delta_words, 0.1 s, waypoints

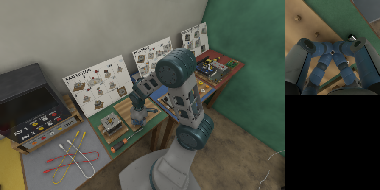R -21 733 418, 0 100 0, -77 0 -64, 6, tips 0 -12 158, 13 0 157, 0 13 158, -13 0 157. Base. Camera 1563, 0 75 66, 100 0 0

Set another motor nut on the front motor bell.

R up 8 cw 1 close 6t500504498i495500498m500494497r506500497
